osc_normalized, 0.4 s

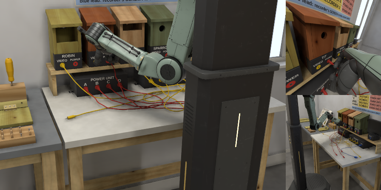R 583 181 163, 50 11 -86, 42 -90 13, 12, tips 22 34 129, 23 79 131, 8 52 89, -13 49 79. Base. Camera -967 624 630, 86 -35 -36, -38 -93 1

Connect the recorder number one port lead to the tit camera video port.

[-0.134, 0.191, -0.058, 0.037, 0.018, 0.431, 0.79, 0.000, 0.000, 0.000, 0.000, 0.000, 0.000, 0.000, 0.000, 0.000, 0.000, -0.002, 0.008, 0.000, 0.000, 0.000]
